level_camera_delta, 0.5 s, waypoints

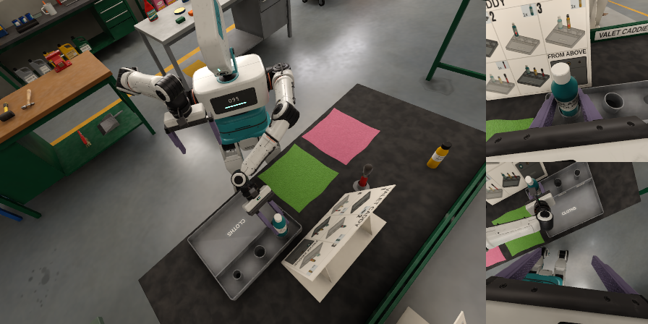R -293 633 562, 0 100 0, -99 0 -15, 128. L -49 949 350, 52 63 -58, -74 0 -67, 49. Base. Camera 1044, -17 80 58, 98 21 0

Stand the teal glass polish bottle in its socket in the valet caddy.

R500500500500500500500 L500516500500499500492 B500500500
